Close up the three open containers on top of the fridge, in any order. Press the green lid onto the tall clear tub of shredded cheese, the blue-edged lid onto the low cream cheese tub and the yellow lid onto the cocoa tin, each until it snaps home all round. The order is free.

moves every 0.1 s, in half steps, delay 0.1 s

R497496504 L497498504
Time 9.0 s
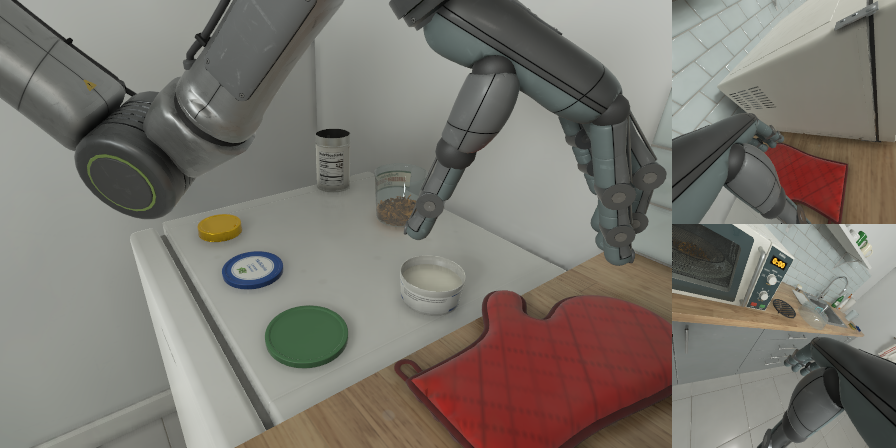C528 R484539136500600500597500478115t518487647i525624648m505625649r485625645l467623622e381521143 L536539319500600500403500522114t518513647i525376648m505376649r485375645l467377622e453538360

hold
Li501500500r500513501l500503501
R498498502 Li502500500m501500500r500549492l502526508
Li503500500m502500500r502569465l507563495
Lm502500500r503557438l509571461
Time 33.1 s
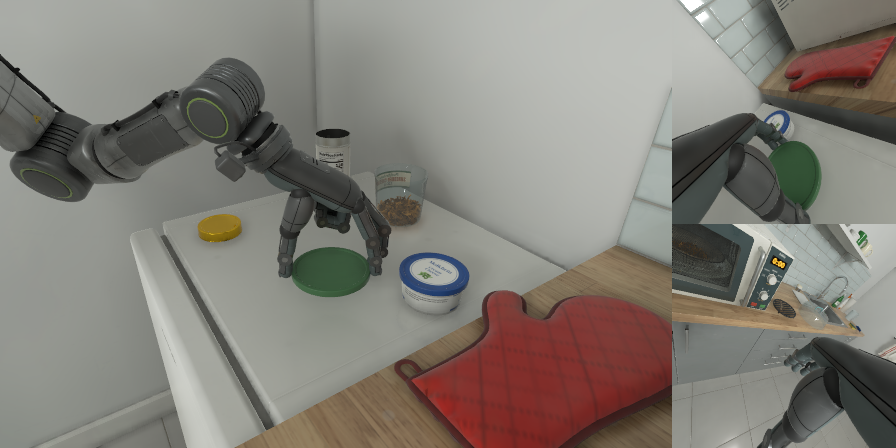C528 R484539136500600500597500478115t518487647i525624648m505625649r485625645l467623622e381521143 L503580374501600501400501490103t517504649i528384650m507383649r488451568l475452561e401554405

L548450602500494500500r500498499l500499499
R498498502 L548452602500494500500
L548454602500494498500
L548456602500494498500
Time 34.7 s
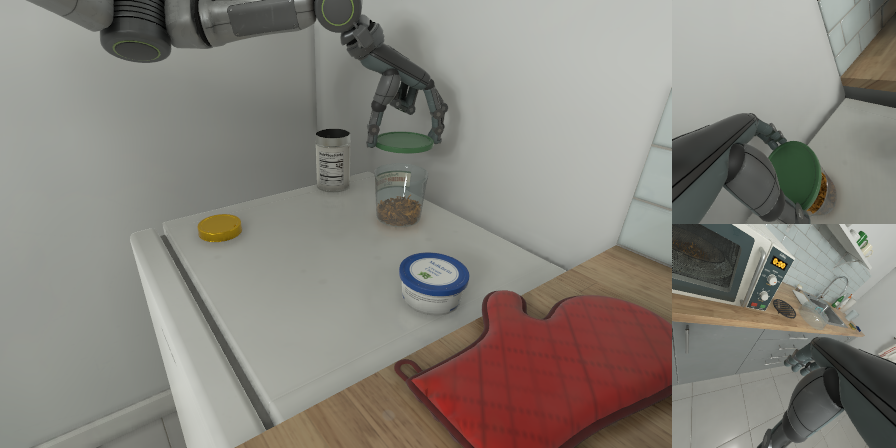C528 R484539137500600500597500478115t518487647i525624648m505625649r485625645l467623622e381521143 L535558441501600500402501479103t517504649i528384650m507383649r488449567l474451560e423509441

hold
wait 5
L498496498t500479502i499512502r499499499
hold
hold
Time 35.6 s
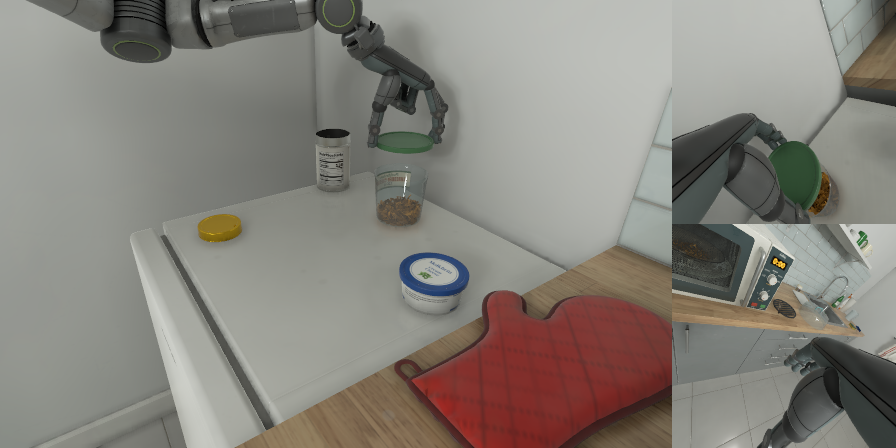C528 R484539137500600500597500478115t518487647i525624648m505625649r485625645l467623622e381521143 L536558441501600501402501479103t517504649i528384650m507383649r488449567l474451560e423509440

L494510497502498498500
L492524497505498497500
L491538495507500495500
L492542497507500495500
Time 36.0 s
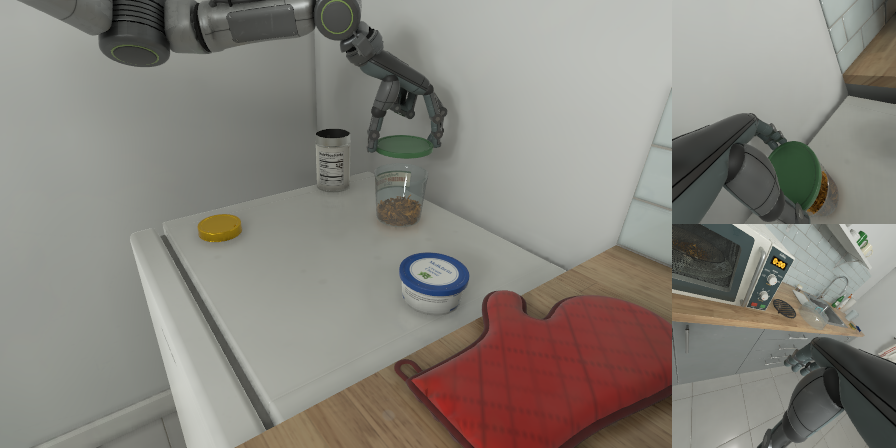C528 R484539137500600500597500478115t518487647i525624648m505625649r485625645l467623622e381521143 L535561441502600502403503478103t517504649i528384650m507383649r488449566l474451560e423511440

L494540497505500495500
L496534497
L498522500
L498516500
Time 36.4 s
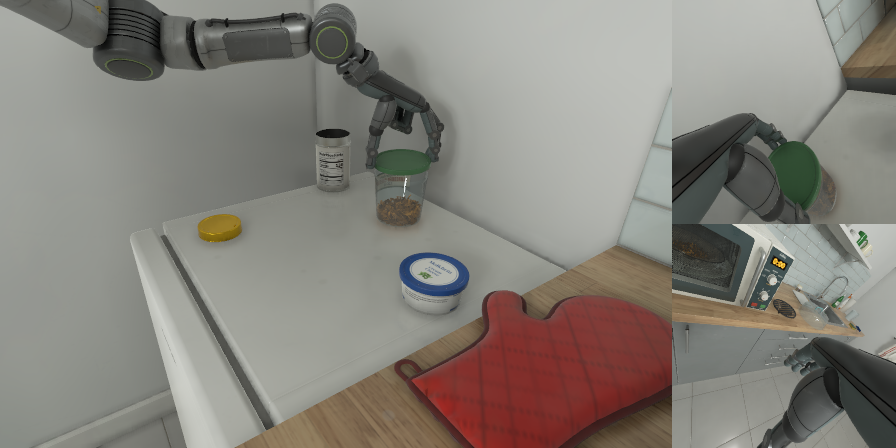C528 R484539137500600500597500478115t518487647i525624648m505625649r485625645l467623622e381521143 L535568441505600505403506478103t517504649i528384650m507383649r488449566l474451560e421516438

hold
hold
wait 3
L496502499
L494506499
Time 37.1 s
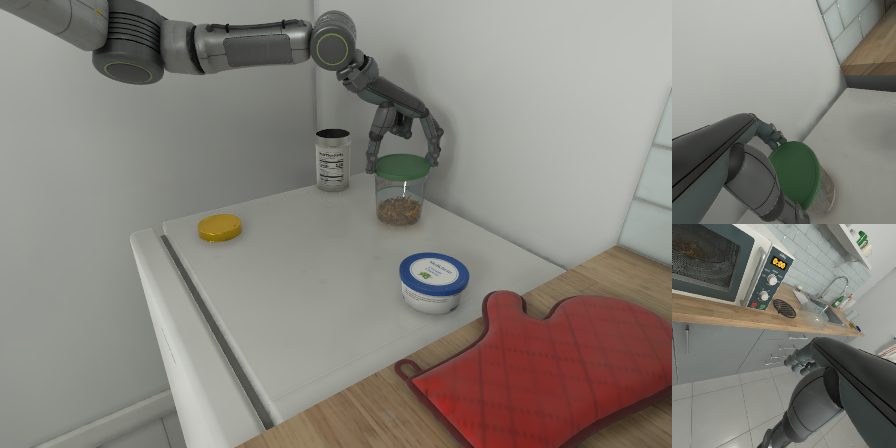C528 R484539137500600500597500478115t518487647i525624648m505625649r485625645l467623622e381521143 L535570441505600505403506478103t517504649i528384650m507383649r488449566l474451560e421517437

L494510499
L496508499
L500506502
L501502504
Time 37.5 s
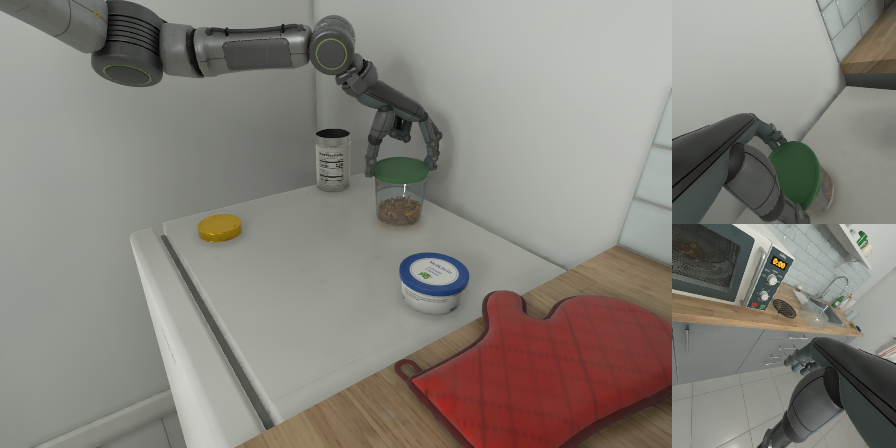C528 R484539137500600500597500478115t518487647i525624648m505625649r485625645l467623622e381521143 L535571441505600505403506478103t517504649i528384650m507383649r488449566l474451560e420518437

L501500504
L501498504500500502500
L502500502497500504500
L502500502493500505500
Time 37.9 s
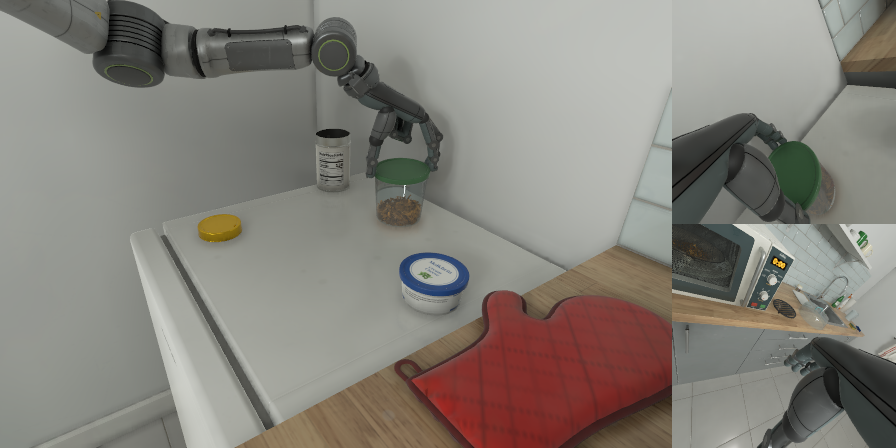C528 R484539137500600500597500478115t518487647i525624648m505625649r485625645l467623622e381521143 L535572442504600504403505478103t517504649i528384650m507383649r488449566l474451560e421518436

L500504500493500505500i498512502m501511501
L498504502495500503500
L496502499498500502500
L496500499
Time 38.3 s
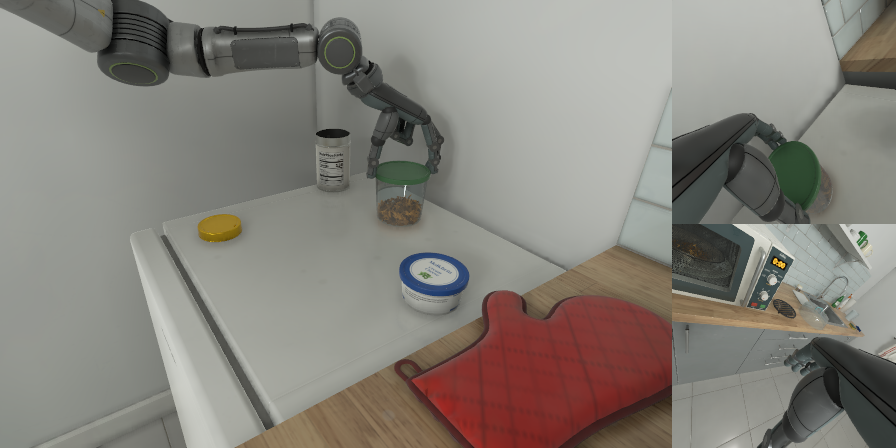C528 R484539137500600500597500478115t518487647i525624648m505625649r485625645l467623622e381521143 L536573442501600501402502478103t517504649i528384650m507383649r488449566l474451560e423517435

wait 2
Lt500490501i499506501m501506500
Lt500499500i500499500m500500501
Lt500501500m500499500
Li500499500
Lt500500501m500499500
Lt500500501i500499500m500499500
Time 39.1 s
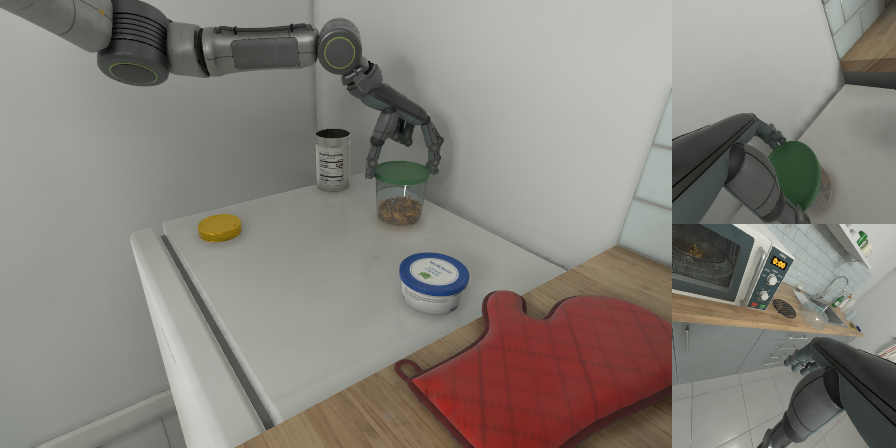C528 R484539137500600500597500478115t518487647i525624648m505625649r485625645l467623622e381521143 L535573442501600501402501478107t517507648i528382650m507381649r488449566l474451560e423517435

Lt500502500i500499500m500497500
Li500498500m500498500
L498496500
L498492500t500501500m500499500r500502503l500502502
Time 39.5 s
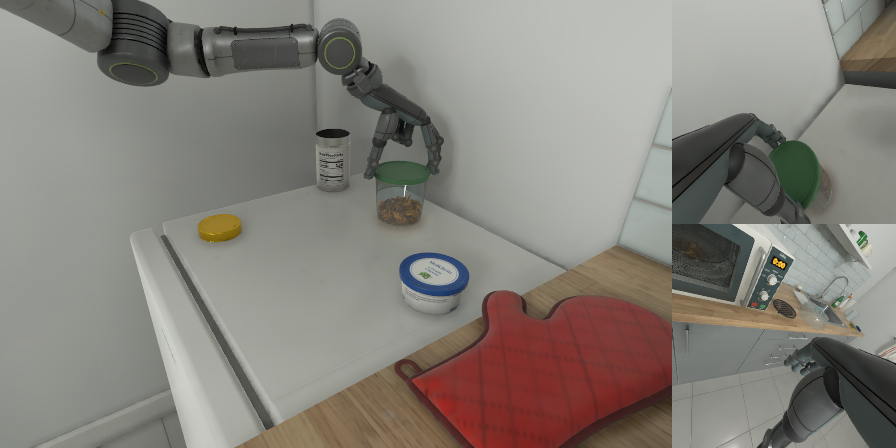C528 R484539137500600500597500478115t518487647i525624648m505625649r485625645l467623622e381521143 L535573442501600501402501478111t517508648i528380650m508379650r488449566l474451560e423517435

L498484500t501502500r500501504l500501504
L498474500i500499500r501503505l501502507
L496472499r500501507
L496476499t500501500m500499500r500500505l501500502
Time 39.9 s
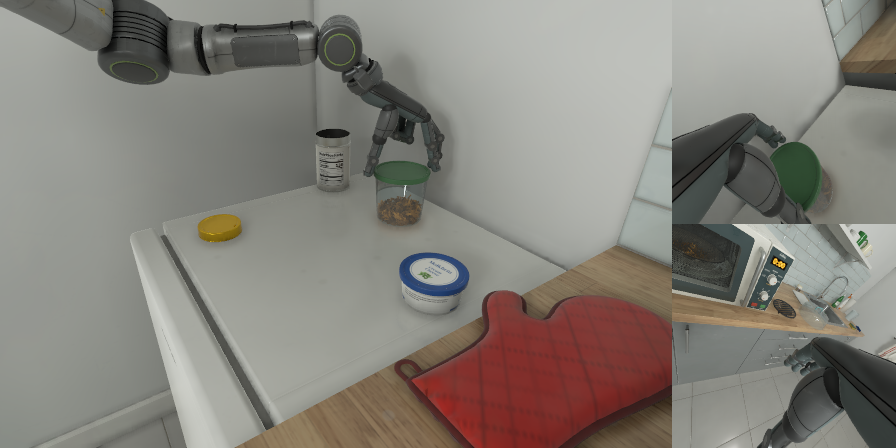C528 R484539137500600500597500478115t518487647i525624648m505625649r485625645l467623622e381521143 L536571442501600501402501478114t518510648i528379650m508378650r488451571l474452564e423516436

L496484499r500499504l500500502
Lr500500502l500500502
Li500498499r500500502
Lr500501502l501500502
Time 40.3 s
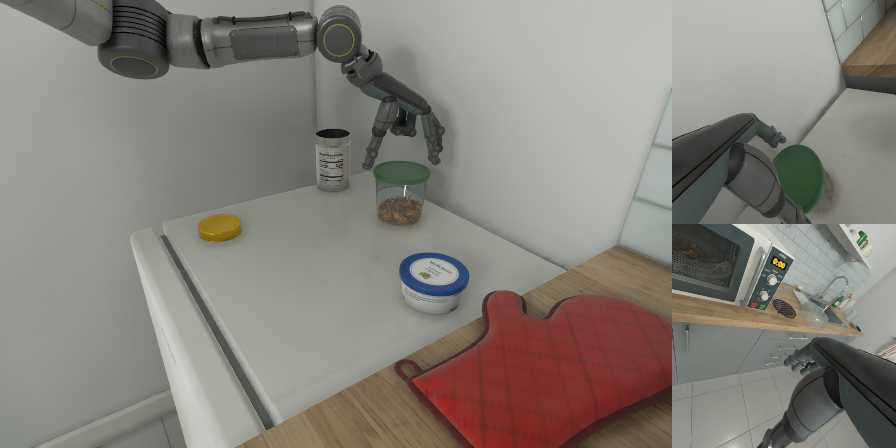C528 R484539137500600500597500478115t518487647i525624648m505625649r485625645l467623622e381521143 L535568442501600501402501478114t518511648i528380650m508377650r488451577l474453568e423515437

Li500497499
hold
Lt500495501i500499499m500502500
Lt500491500i500504499m500506499
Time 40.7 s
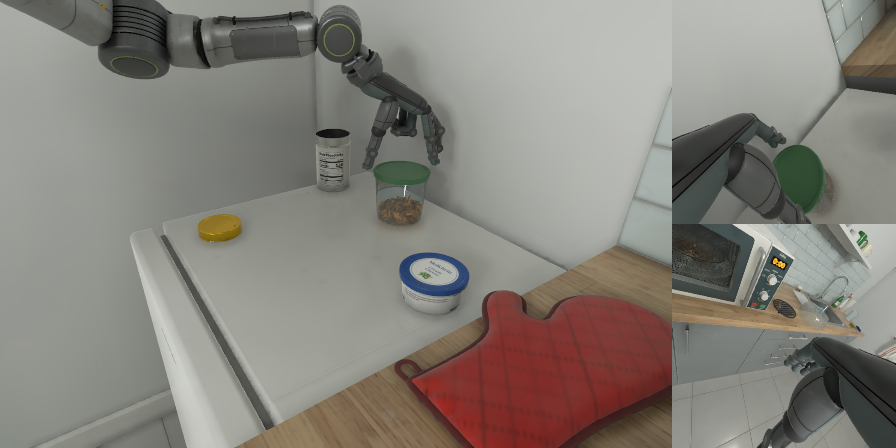C528 R484539137500600500597500478115t518487647i525624648m505625649r485625645l467623622e381521143 L535569442501600501402501478114t518511648i528381650m508377650r488452578l475453570e423515437

Lt500489500i500506499m500509499
Lt500490500i501506499m500510500
Lt500490500i501507499m500510500
Lt500495500i500509500m500511501
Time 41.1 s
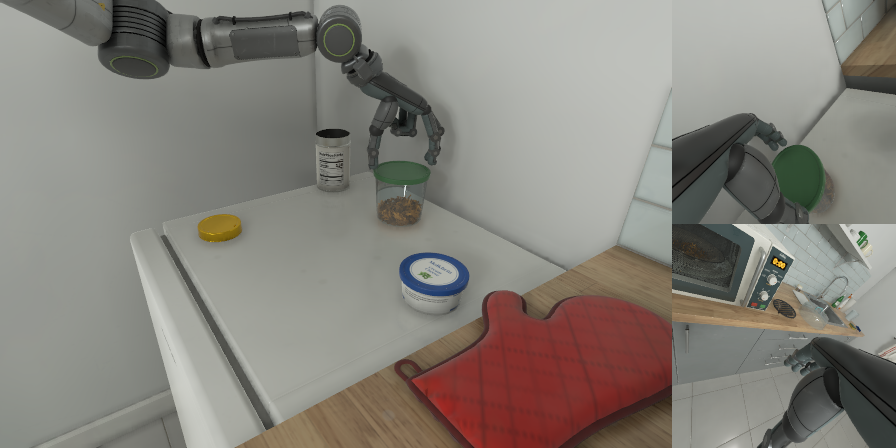C528 R484539137500600500597500478115t518487647i525624648m505625649r485625645l467623622e381521143 L535569442501600501402501478094t518499648i528388650m508387649r488452578l475453570e423515437

Lt500496500i500509500m500505500
Lt500496500i500504500m500505500
Lt500501500i500499500m500501500
Lt500495500i500501500m500504500r500500499
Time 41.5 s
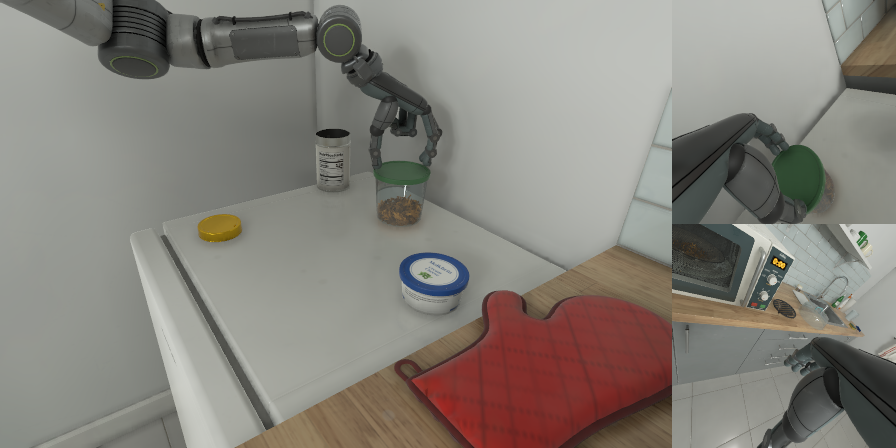C528 R484539137500600500597500478115t518487647i525624648m505625649r485625645l467623622e381521143 L535569442501600501402501478076t518491648i528398649m507397649r488452578l475453570e423515437

L498498498t500499500i500501500m500501500r500500501
L498500498t500498500i500501500m500502500r500500501
L498504500t500490499i500505499m500506499r500500498l500500498
L498510500t500499500i500500499m500501500r500500499l500501500
L500512500t500502500i499500500m500499500
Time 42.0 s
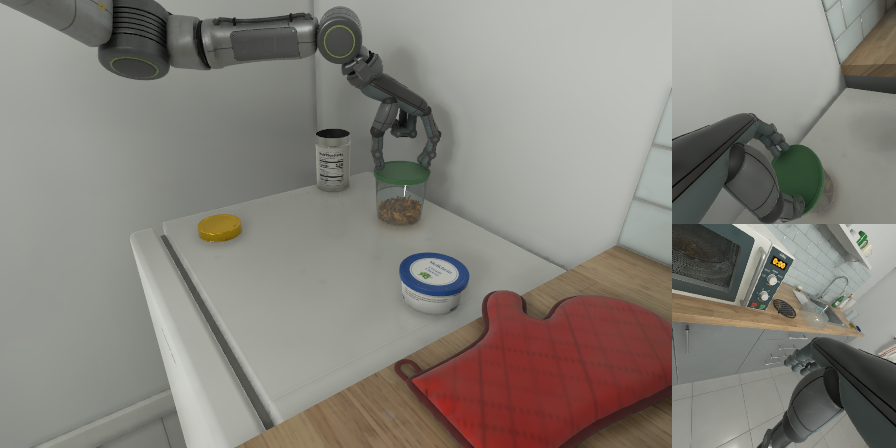C528 R484539137500600500597500478115t518487647i525624648m505625649r485625645l467623622e381521143 L535569442501600501402501478066t518485648i528401649m507402649r488452578l475453569e423515437

L502512498i500498500r500500501
L502516500t500504500m500498500
L500520500t500504500m500497500
L500526500
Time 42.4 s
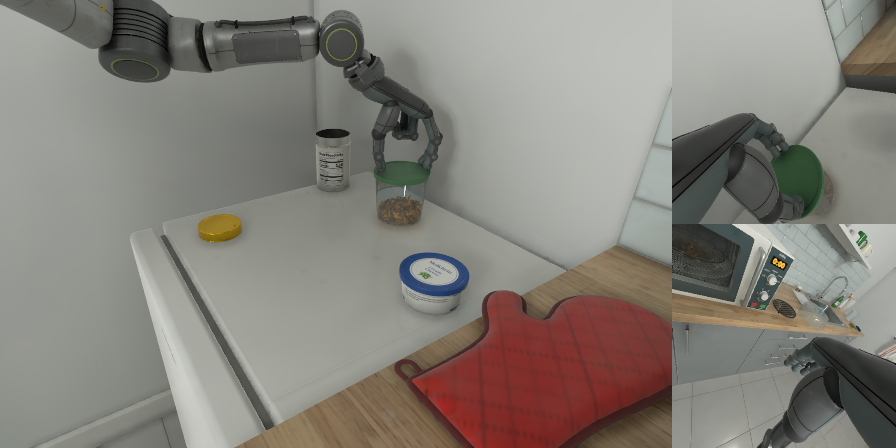C528 R483539136500600500597500478115t518487647i525624648m505625649r485625645l467623622e381521143 L536570442501600501402501478070t517488648i528400649m507402648r488452578l474454570e424516436

L498530502500498502500t501503500m500496501
L496534501i500499501
L494538501500498502500t503502501m501497501
L494542501
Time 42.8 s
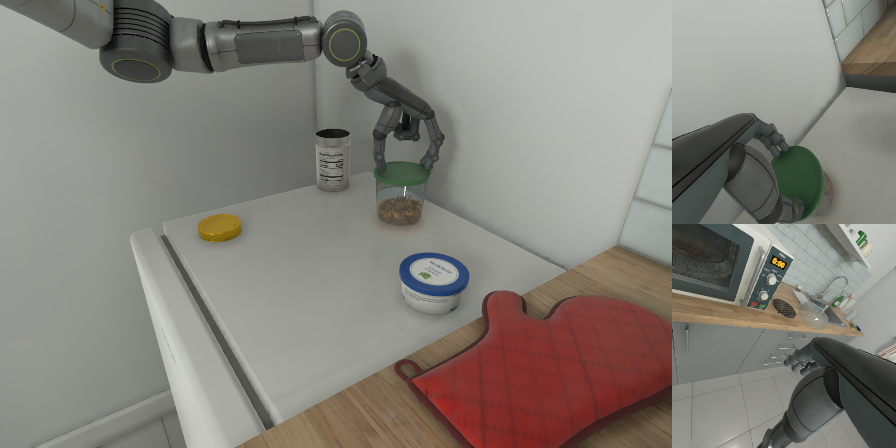C528 R483539136500600500597500478115t518487647i525624648m505625649r485625645l467623622e381521144 L537570442501600501403501478072t516489647i528400649m507400649r488452578l474454570e426516434

L493544503499498504500t504502501m501497501
L493546503i501498500
Lt505502501
L493546503497500506500
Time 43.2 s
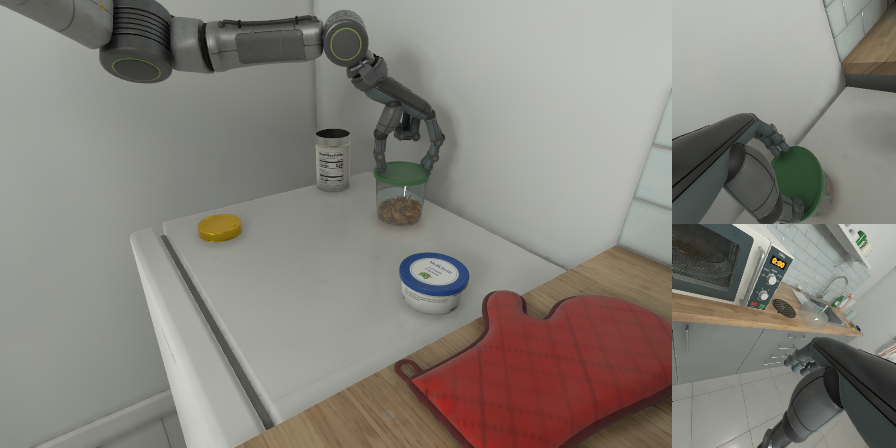C528 R483539136500600500597500478115t518487647i525624648m505625649r485625645l467623622e381521144 L537570442500600501403500478072t516490648i528401649m508400649r488452578l474454570e427516434

Lt506502501i501497501
hold
L490546501499498504500i501496501m500496502
Lt506500500i501495500
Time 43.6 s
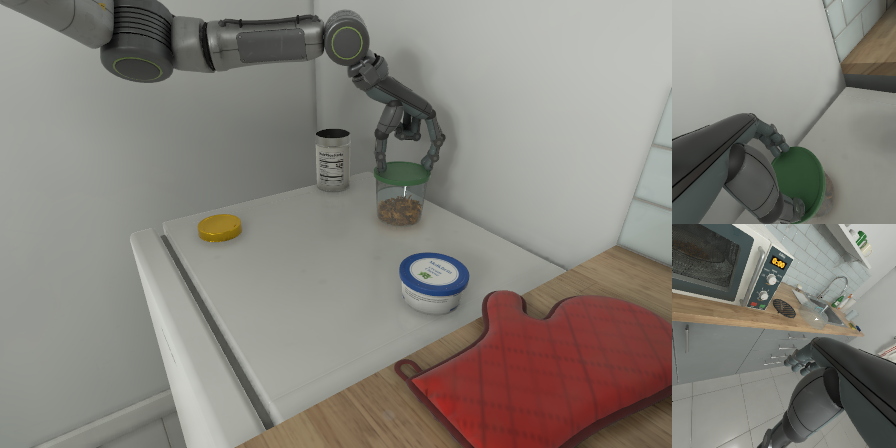C528 R483539136500600500597500478115t518487647i525624648m505625649r485625645l467623622e381521144 L537570442500600500402500478072t516490648i528402649m508400649r488452578l474454570e427516434

Lm499496501
Lt507500500i501495500
L501498504497498504500t507505500i501490500m499492501
L497486504t508509500i501485500m499487501
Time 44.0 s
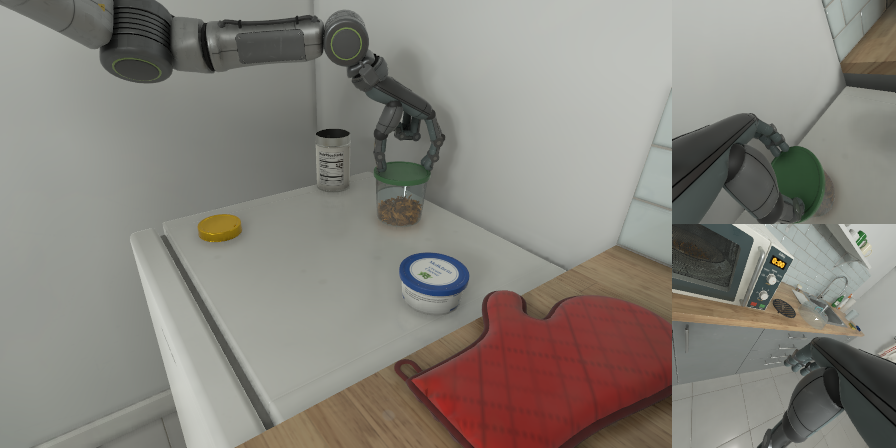C528 R483539136500600500597500478115t518487647i525624648m505625649r485625645l467623622e381521144 L537570442500600501402500478072t517490648i528401649m508399649r488452578l474454570e427516434

L490470502t505514500i501482499m499483500
L472454496500498502500t498509500i500494500
R490496499 L443446491500496500500t495503500i499501500m501499499
L413456485500496500500t495498500i499505500m501504500
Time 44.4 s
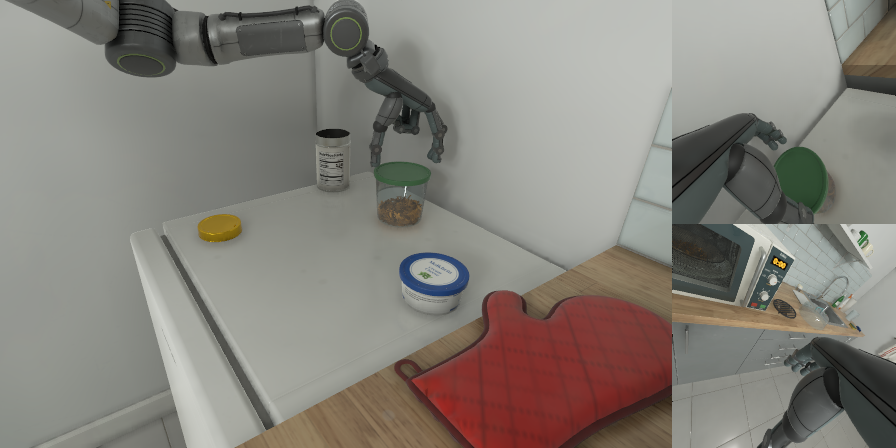C528 R484539137500600500597500478115t518487647i525624648m505625649r485625645l467623622e381521143 L535566442498600500403498477102t522503648i529384649m507382649r488452578l474454570e425514437

R492500497 L391476482500494500500t497498500m501505500
R498500500 L380492480i500501500
L374506479498494502500
L372514479498494502500
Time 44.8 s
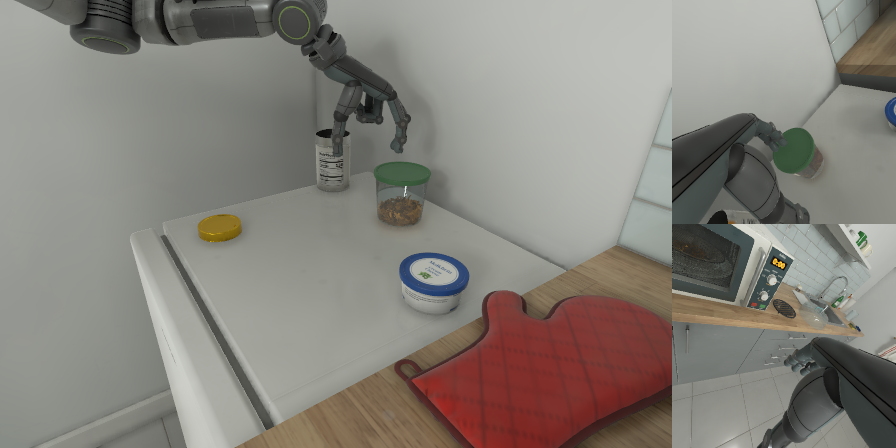C528 R483539137500600500597500478115t518487647i525624648m505625649r485625645l467623622e380521143 L516562439499600501404499474096t518501648i528388649m508388649r488452578l474454570e409507448

L370518479498494502500
L370522479498494502500
L370524479498494502500
L372528479498494500500
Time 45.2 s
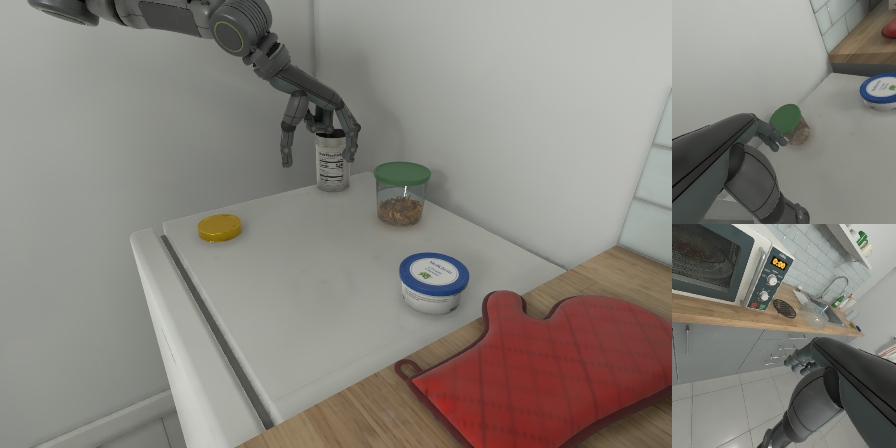C528 R484539137500600500597500478115t518487647i525624648m505625649r485625645l467623622e381521143 L493565435499600500405499470096t518501648i528388649m508388649r488452578l474454570e391496457

L372532479
L373534481500494502500
L376536480500494502500
L382536480500494502500
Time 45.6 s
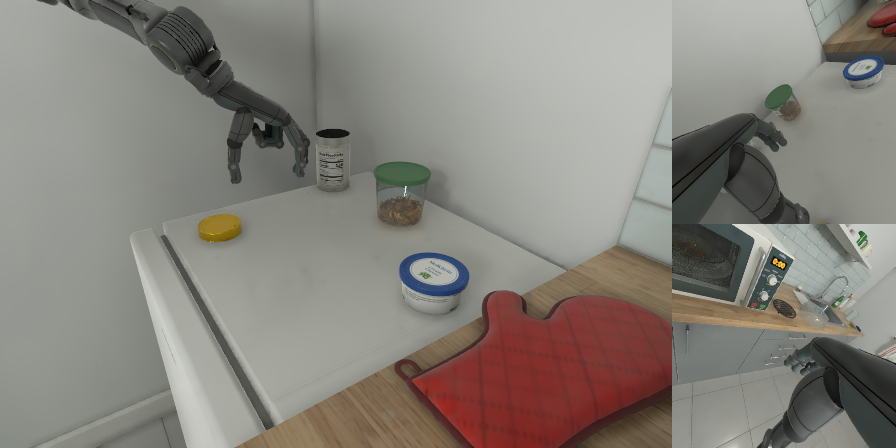C528 R484539137500600500597500478115t518487647i525624648m505625649r485625645l467623622e381521143 L471571431499600500406499466096t518501648i528388649m508388649r488452578l474454570e376487461

L393536482498496502500
L409534486498496500500
L433528490
L456524494500498500500
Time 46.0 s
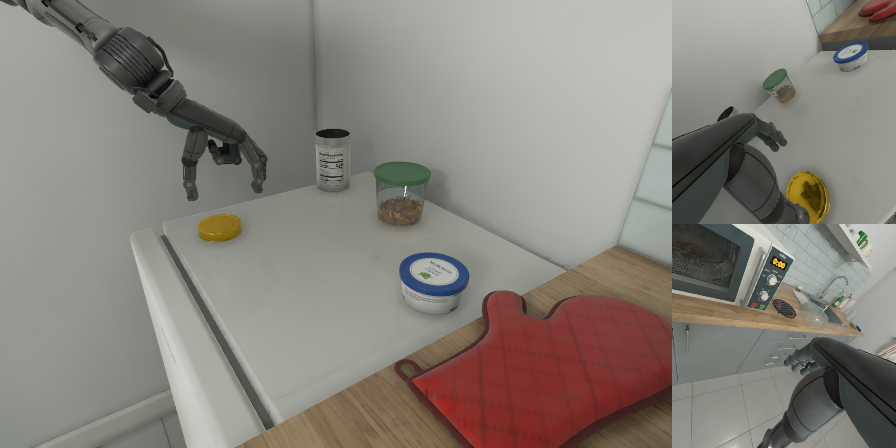C528 R483539137500600500597500478115t518487647i525624648m505625649r485625645l467623622e381521144 L453578428500600500407500463096t518501648i528388649m508388649r488452578l474454570e362487460

L477516494500498502500
L488508498
hold
hold
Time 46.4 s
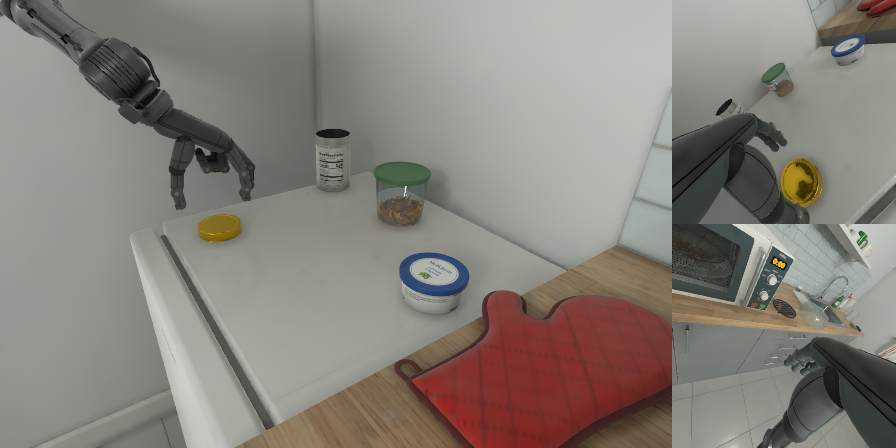C528 R484539137500600500597500478115t518487647i525624648m505625649r485625645l467623622e381521144 L448581428499600500407499462096t518501648i528388649m508388649r488452578l474454570e356491459

hold
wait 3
L500500502
hold
hold
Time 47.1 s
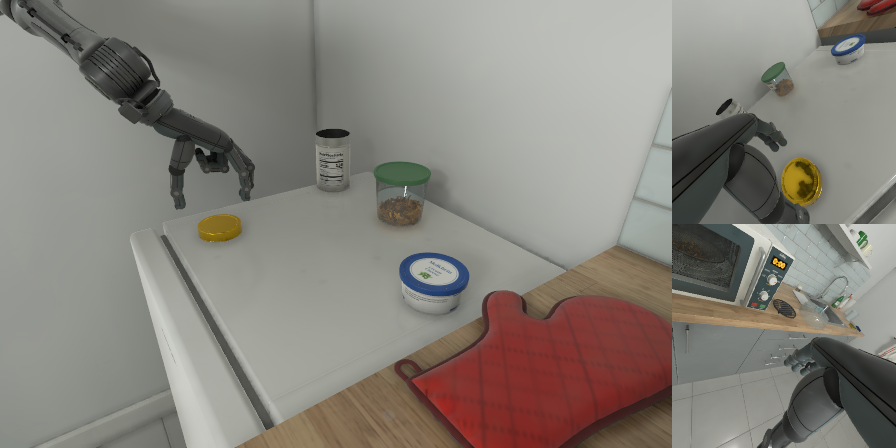C528 R484539137500600500597500478115t518487647i525624648m505625649r485625645l467623622e381521144 L448581428499600500407499462096t518501648i528388649m508388649r488452578l474454570e356491459

hold
L498510502
L499524504500502498500
L499540504501502496500
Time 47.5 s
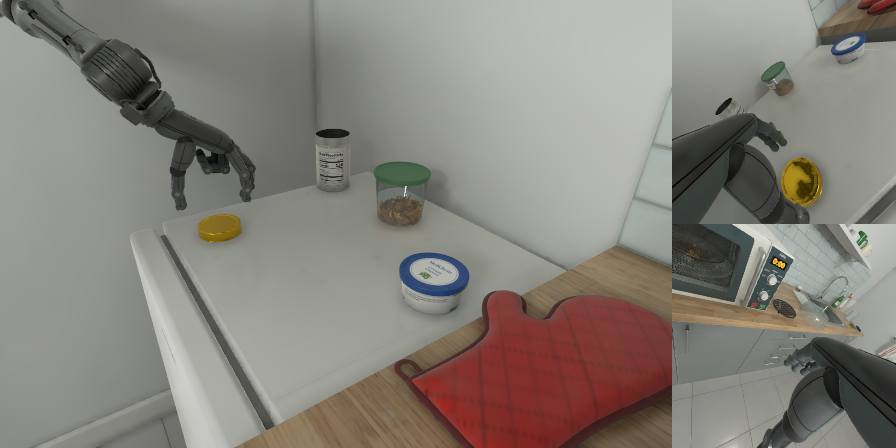C528 R484539137500600500597500478115t518487647i525624648m505625649r485625645l467623622e381521144 L448582428499600500407499462096t518501648i528388649m508388649r488452578l474454570e356491458

L499546504
L499548504503500496500
L500544502
L498538500
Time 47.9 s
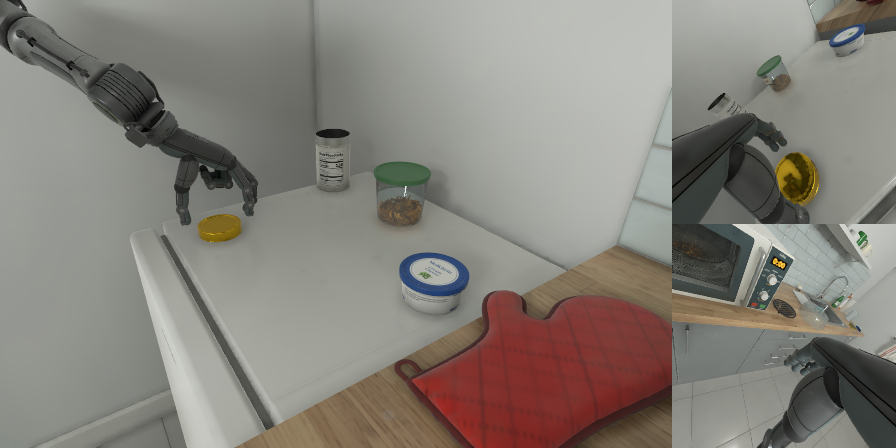C528 R483539137500600500597500478115t518487647i525624648m505625649r485625645l467623622e381521144 L449590429501600500407501463096t518501648i528388649m508388649r488452578l474454570e351502454

L498530500
L498520500
L498510500
L498504500
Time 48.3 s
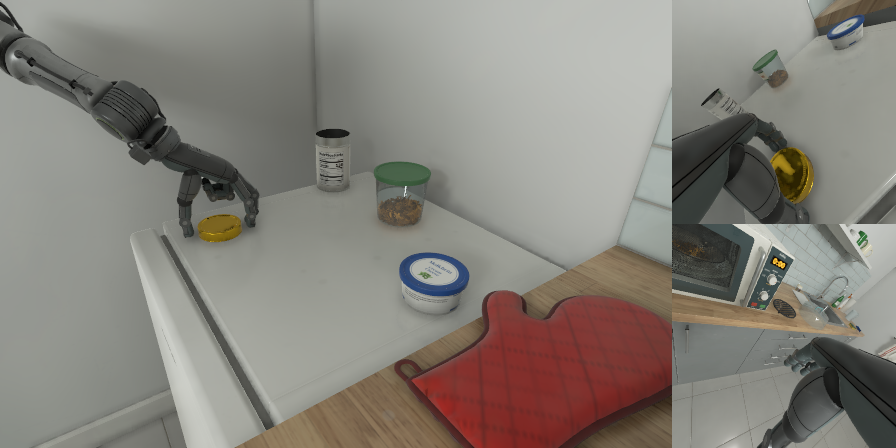C528 R484539137500600500597500478115t518487647i525624648m505625649r485625645l467623622e381521144 L449596429501600501407501463096t518501648i528388649m508388649r488452578l474454570e349510449

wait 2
Lt500496500i500504500m500504500
Lt500493500i500508500m500507500
Lt500489500i500510500m500510500
Lt500487500i500511500m500511500
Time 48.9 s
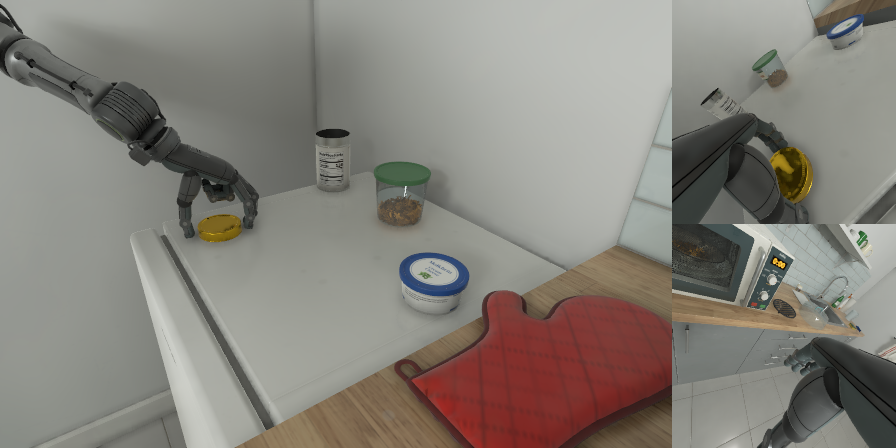C528 R483539137500600500597500478115t518487647i525624648m505625649r485625645l467623622e381521144 L449596429501600501407501463088t518498648i528394649m508392649r488452578l474454570e349511449

Lt500488500i500506500m500505500
Lt500495500i500502500m500501500
Lt500487500i499505500m500505499r500499498l501499498
Lt501478500i499510500m500509499r500500496l501499497
L500496502t501476499i499511500m500510499
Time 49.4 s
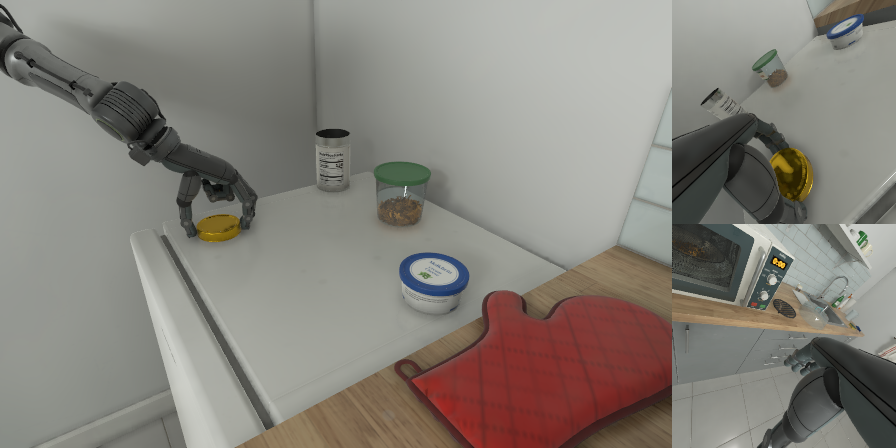C528 R483539137500600500597500478115t518487647i525624648m505625649r485625645l467623622e381521144 L449596429501600501407501463080t518495648i528398649m508397649r488452577l475453569e349511449

L500486502t501474499i499512500m500511499r500500497l501499497
L503468507r500500497l501499497
L510448512t501476499m500512499r500500497
L521432523i499513499r500500497l500500497
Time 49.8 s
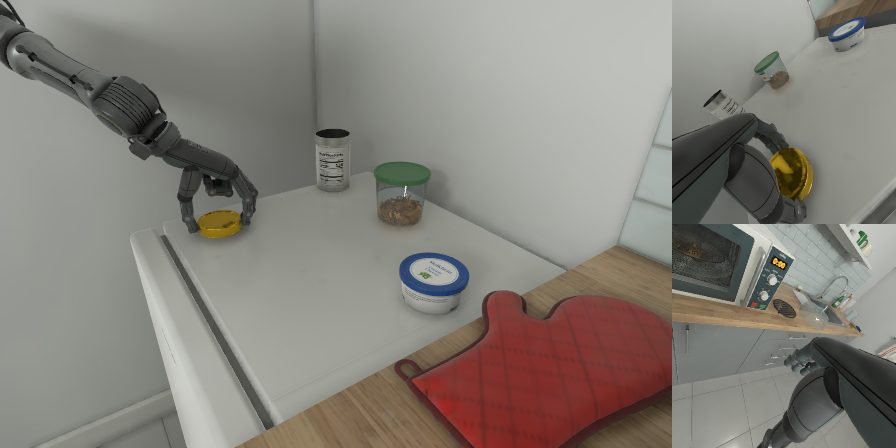C528 R484539137500600500597500478115t518487647i525624648m505625649r485625645l467623622e381521144 L450592430501600501407501463078t518494648i528398649m508397649r489452573l475452565e350508450

L535422538500498500500r500499497
L551416550500496500500r500499497l500500497
L562418562500494500500
L567424567500494500500r499499498l500499498
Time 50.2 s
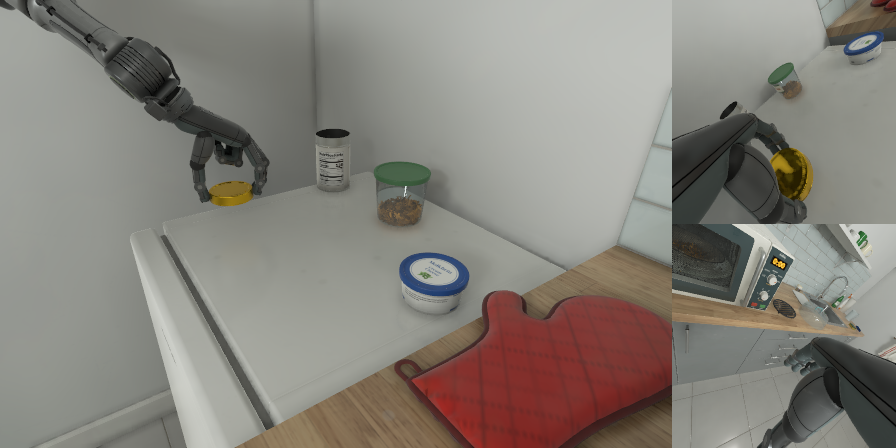C528 R484539137500600500597500478115t518487647i525624648m505625649r485625645l467623622e381521144 L457579437501600501408501462078t518494648i528399649m508398649r489451569l475452562e361489460

L568430571500494500500
L570434573500494498500
L572436575500494498500r500498499l500499500
L574440576500492498500
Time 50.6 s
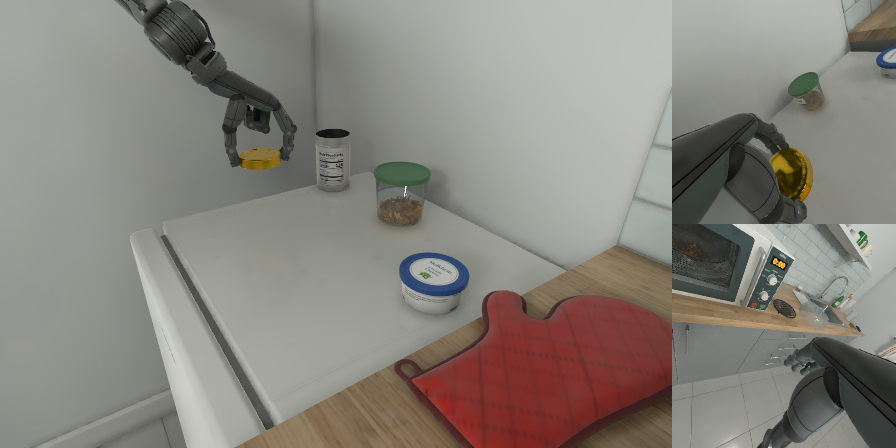C528 R484539137500600500597500478115t518487647i525624648m505625649r485625645l467623622e381521144 L470567450501600500409501458078t518494648i529399649m508398649r488451568l474451561e377466464

L576444576
L575448578502494500500
L577452578502494498500
L577456578502494498500
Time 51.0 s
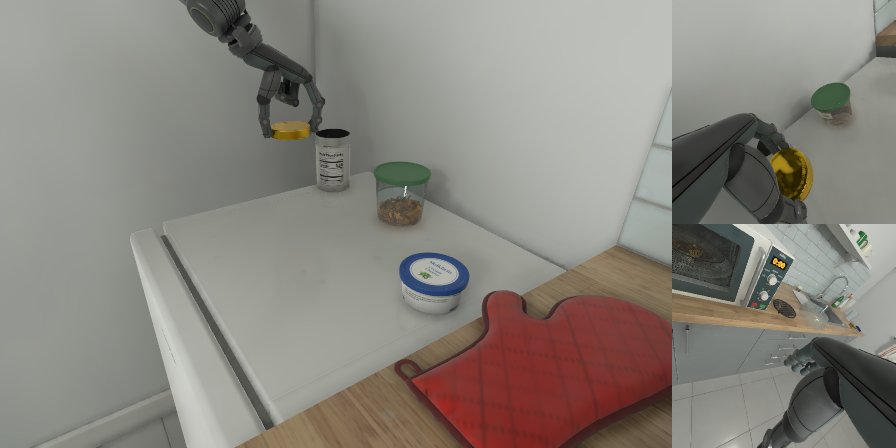C528 R484539137500600500597500478115t518487647i525624648m505625649r485625645l467623622e381521144 L484557464501600500411501455078t518494648i529399649m508398649r488449567l474450561e386458463

L574460576500494498500
L566468571500494498500
L558476559
L544486545502496498500
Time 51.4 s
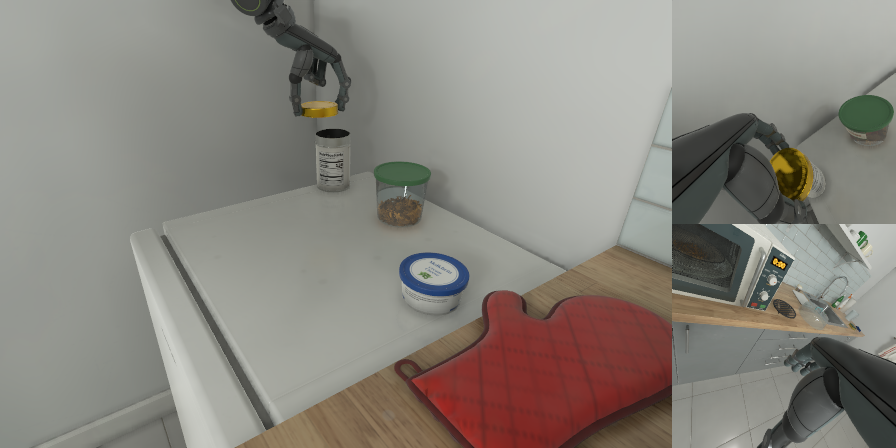C528 R484539137500600500597500478115t518487647i525624648m505625649r485625645l467623622e381521144 L498551478501600500413501452078t518494648i528399649m508398649r488449567l474450561e391467462

L528496528
L514500516
hold
hold
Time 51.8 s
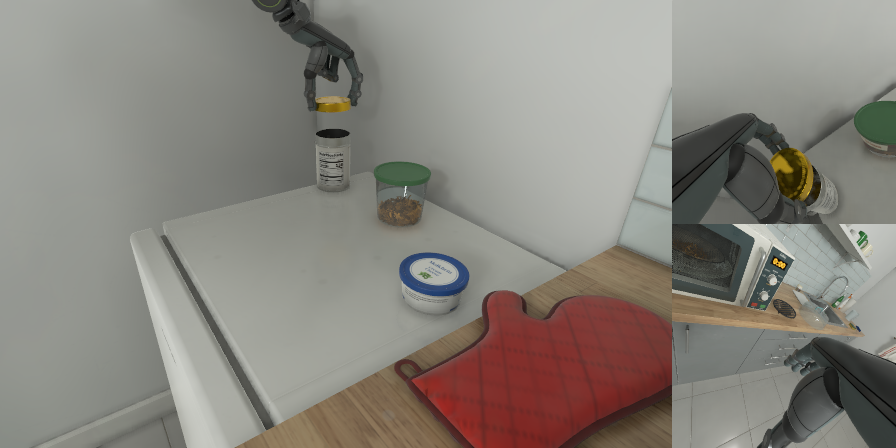C528 R484539137500600500597500478115t518487647i525624648m505625649r485625645l467623622e381521143 L503550483501600500413501451078t518494648i529399649m508398649r488449567l474450561e396475461

hold
hold
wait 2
L497496495
hold
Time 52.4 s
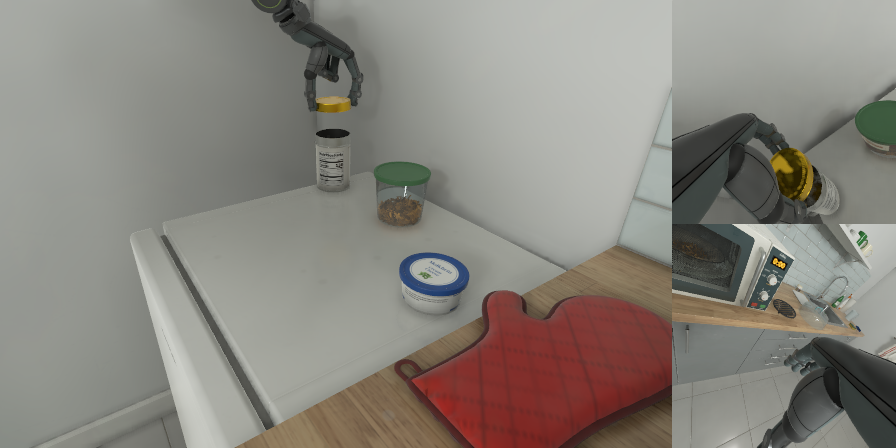C528 R484539137500600500597500478115t518487647i525624648m505625649r485625645l467623622e381521143 L503550483501600501413502450078t518494648i529399649m508398649r488449567l474450561e396476461

hold
hold
L496508497504500499500
L494522497509498497500
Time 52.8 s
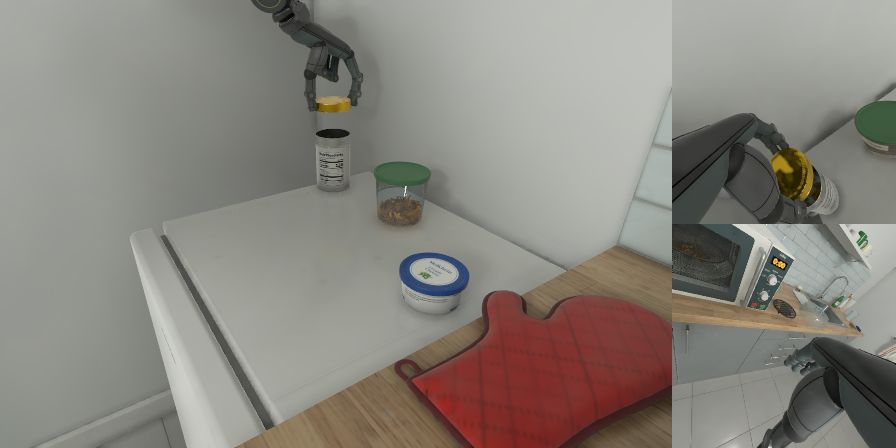C528 R484539137500600500597500478115t518487647i525624648m505625649r485625645l467623622e381521143 L503550483502600501413502450078t518494648i529399649m508398649r488449567l474450561e396476461

L495536495511498496500
L495540495513500494500
L495538495511500496500
L496530497
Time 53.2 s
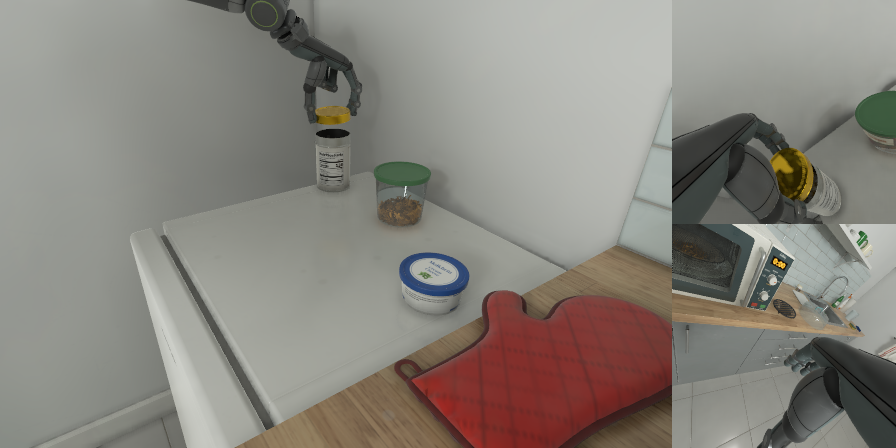C528 R484539137500600500597500478115t518487647i525624648m505625649r485625645l467623622e381521143 L503557483504600508414507450078t518494648i529399649m508398649r488449567l474450561e394482460

L496520497
L498514498
hold
hold
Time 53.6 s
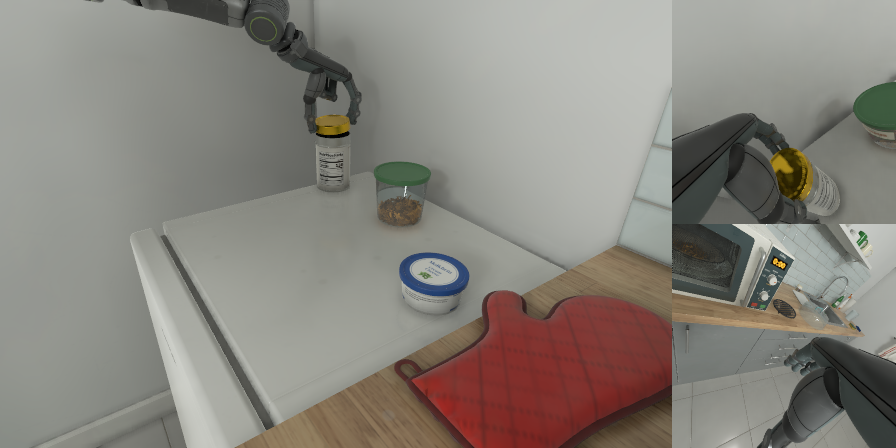C528 R484539137500600500597500478115t518487647i525624648m505625649r485625645l467623622e381521143 L503561483505599509414509450078t518494648i529399649m508398649r488449567l474450561e394487459

Lt502475498
hold
hold
L496500499
L496504499
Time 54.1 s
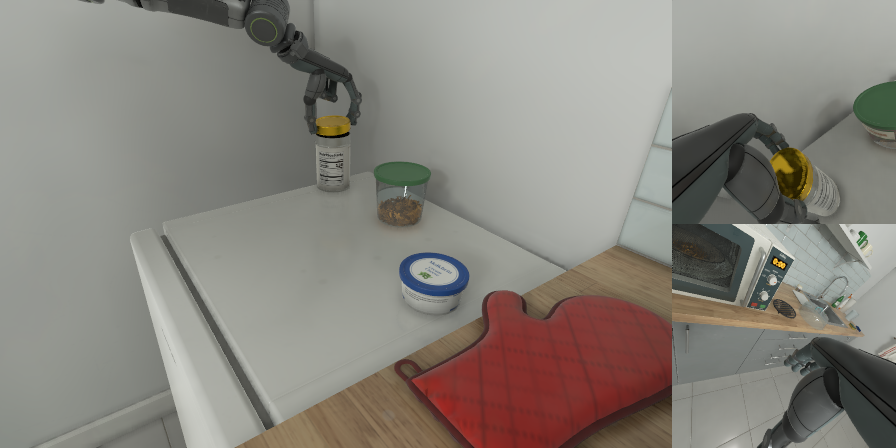C528 R484539137500600500597500478115t518487647i525624648m505625649r485625645l467623622e381521143 L503561483505599510414509450078t519494648i529399649m508398649r488449567l474450561e394488459

L496508499
L496510497
L496508497
L498504500
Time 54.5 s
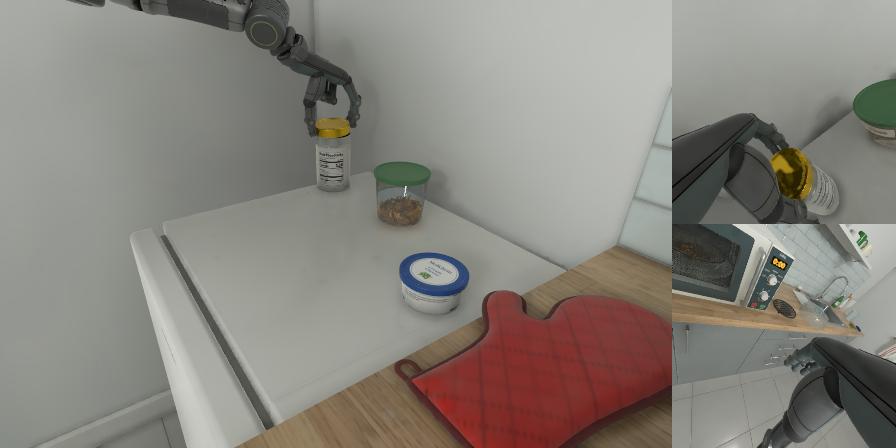C528 R484539137500600500597500478115t518487647i525624648m505625649r485625645l467623622e381521143 L503563483504599510414509450078t519494648i529399649m508398649r488449567l474450561e394490458

L499500504
L501498506
L501498506498500502500
L499498504493500503500
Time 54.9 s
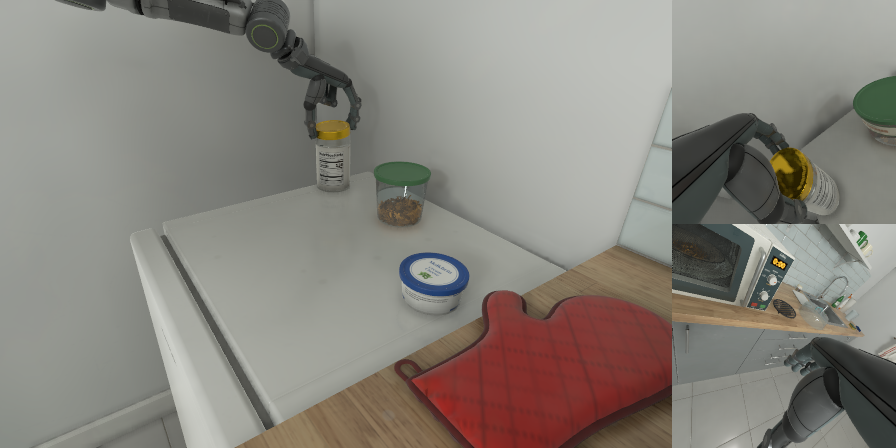C528 R484539137500600500597500478115t518487647i525624648m505625649r485625645l467623622e381521143 L503564483504599510414509450078t519494648i529399649m508398649r488449567l474450561e394491458

L499502504489500504500
L498504502487500504500
L498508502489500504500
L498508500
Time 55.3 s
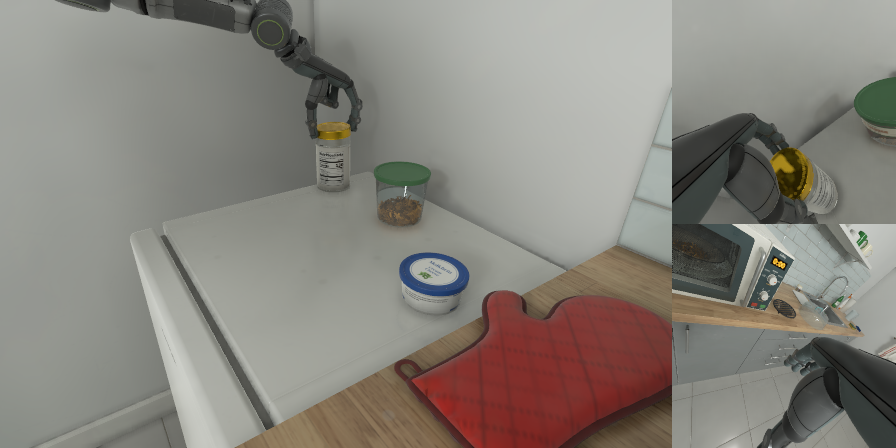C528 R484539137500600500597500478115t518487647i525624648m505625649r485625645l467623622e381521143 L503565484502600504414504450078t519494648i529399649m508398649r488449567l474450561e396491457

L496508497
L496510497
L496508497
Lt500476498
